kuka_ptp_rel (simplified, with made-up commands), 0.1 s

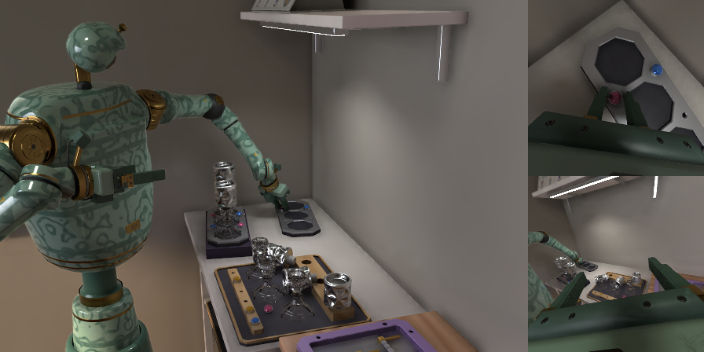R joints 9 55 16 124 -76 67 -66, 393 -239 459, 39 92 -9, 92 -38 12, 110. L joints 59 84 -112 78 55 -40 -58, 272 718 34, 13 51 -85, 97 -25 0, 32. Torso joints 449. Base. Camera 1095 -1107 784, -42 86 -30, 90 43 -3

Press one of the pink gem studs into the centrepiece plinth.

L: GRIP(33.4)
